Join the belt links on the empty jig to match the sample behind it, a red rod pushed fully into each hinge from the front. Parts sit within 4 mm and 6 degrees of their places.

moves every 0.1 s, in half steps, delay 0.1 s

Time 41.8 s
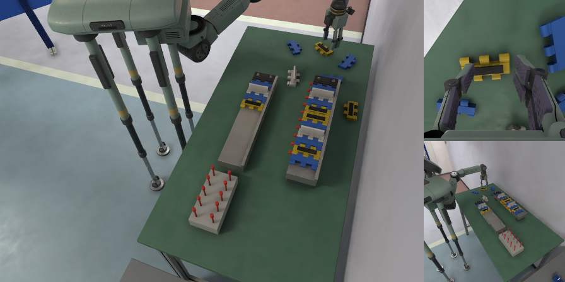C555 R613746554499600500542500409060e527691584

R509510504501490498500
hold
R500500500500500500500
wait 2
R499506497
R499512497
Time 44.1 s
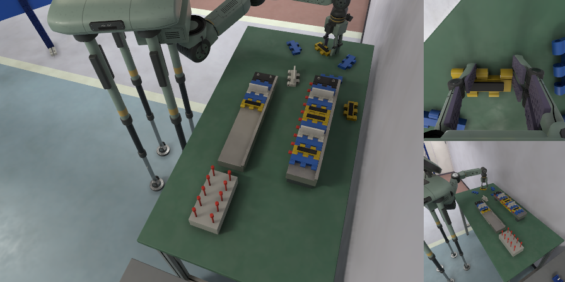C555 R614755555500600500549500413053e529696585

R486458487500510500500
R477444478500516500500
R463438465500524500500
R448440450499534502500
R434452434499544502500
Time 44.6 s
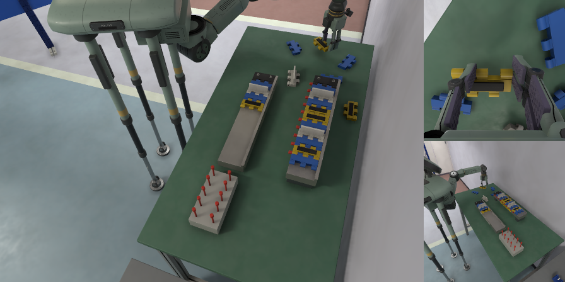C555 R609744550501600500537500407053e526690585

R418464420499554502500e477484516
R411472415499558502500e487508518
R411476412499560502500e497512512
R409478412499562502500
R406478408499564502500
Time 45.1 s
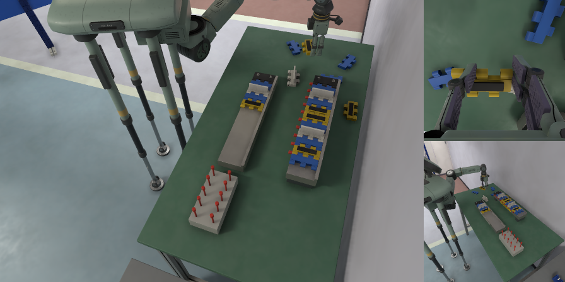C555 R590734531501600500494500400053e521686589

R404480407498564504500
R406482408498562504500
R408486409499562502500
R404488407499564502500
R406490408499562502500
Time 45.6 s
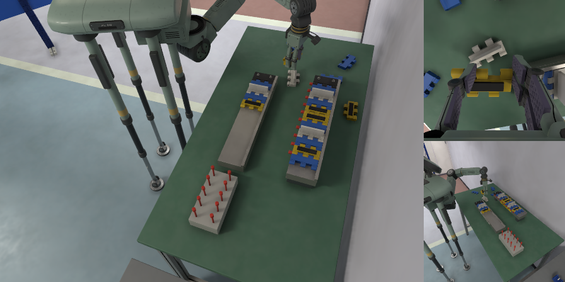C555 R561729505501600500435501424053e523684585

R407494406499562502500
R407500402499564502500
R409506401499564502500
R414514401499562502500
R415522403499562502500
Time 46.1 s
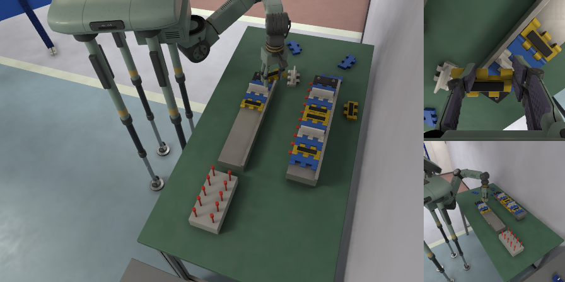C555 R536728479500600500404501474053e533683568

R415534412499558502500
R418540425497552501500
R427540438497546501500
R438536454497538501500
R461524471497522501500
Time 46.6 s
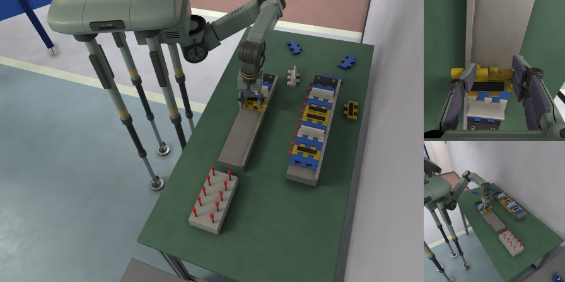C555 R514737458500600501403500525053e542685543

R476512485499512502500
R490504493500506500500
R497502497500502500500
hold
R502500501
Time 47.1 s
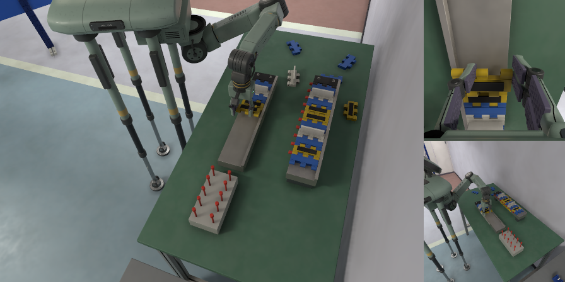C555 R507740453500600500407500537053e543686536

hold
R503504503
R504508506498500499500
R505514509497498501500
R506518511
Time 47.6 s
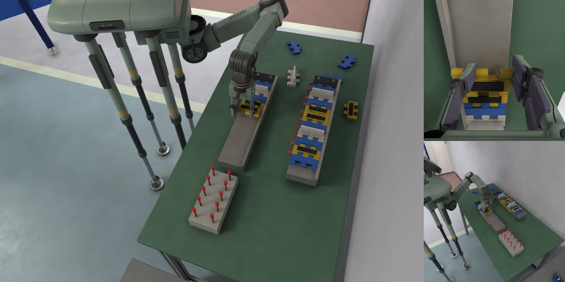C555 R508741454500600499407500537053e543687537

R504520511
R502518505e505516504
R501514503
R500512500
hold
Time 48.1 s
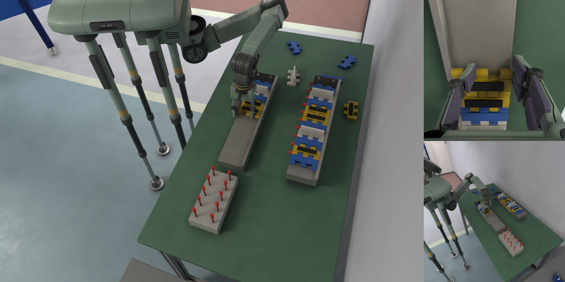C555 R509746456499600499407500536053e544690540

hold
hold
R500502500500500500510
R500502500500500500507
hold
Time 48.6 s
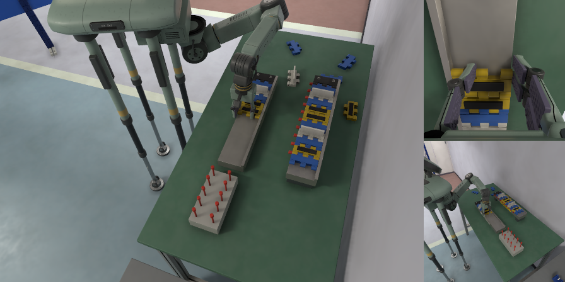C555 R509747456500600499407500536056e544690540

hold
hold
hold
R500488500
R501472503
R508454506500492500500
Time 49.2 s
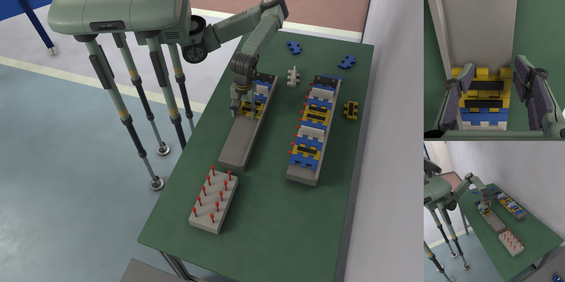C555 R509745456500600499407500536060e544690540

R519444511500482500500
R537452526500460500500
R557466539500440500500e482484558
R571474551502426501500e490508564
R577478553501420503500e488508565
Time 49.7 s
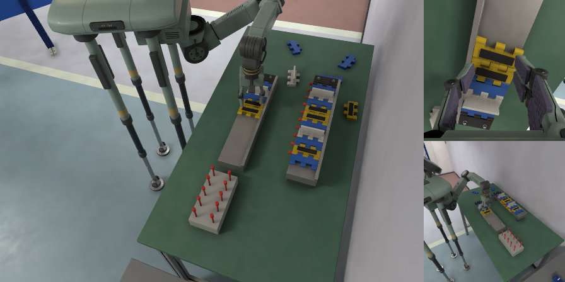C555 R519733463500600499400500501060e541685549

R577482553502418501500e476492566
R578482556502416501500
R580482557502416501500
R580484555501418498500e476492546
R579486554501418498500e487510538
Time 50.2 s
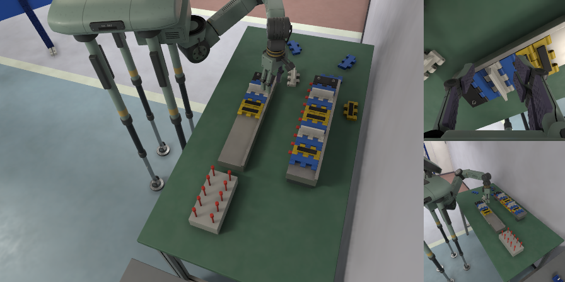C555 R538728476499600499423498436060e534683566

R579488554502418501500
R580488555502418501500
R577486553503420499500e477482520
R577490553503418499500e495508515
R577492553500418500500e497508512
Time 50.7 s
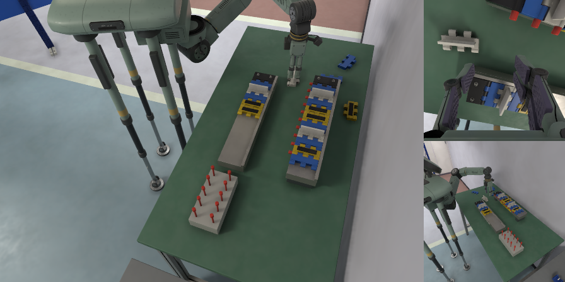C555 R562724492499600499498499400060e529681575

R580498555500418500500e491494509
R579502554503418499500e489486504
R577510553503418499500e494490499
R579518554501418498500e500502500
R579524554501420498500e515526500
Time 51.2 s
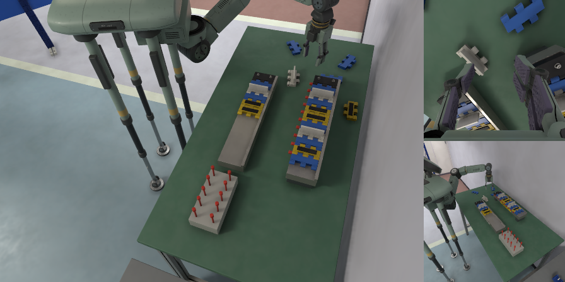C555 R583725507499600499570500428060e528681576

R579530554501418498500e519528498
R579536552501418498500e518520491
R579536552501418498500
R578536551501418498500
R578536551501420498500
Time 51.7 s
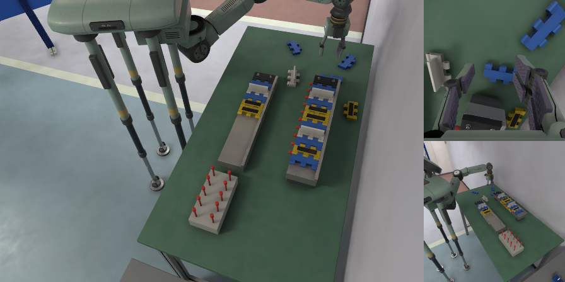C555 R603733521499600499600501491060e532687574

R578538551503420499500
R574542550503422499500
R565544541501432498500
R555544534501444498500
R536532521501464498500
